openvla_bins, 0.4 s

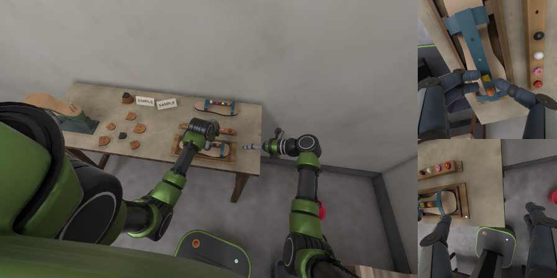R 235 57 909, -21 20 96, 95 26 15, 126, tips 0 -75 146, 12 74 147, -12 74 147. L 10 18 981, 2 49 87, 51 -75 41, 23, tips 0 21 129, 12 -19 130, -12 -20 131. Camera 922, 0 -51 -86

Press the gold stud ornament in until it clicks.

128 128 128 128 128 128 255 128 128 128 128 128 128 128 128 128 127 117 135 128 128 128 46 128 128 128 128 128 128 128 128 128
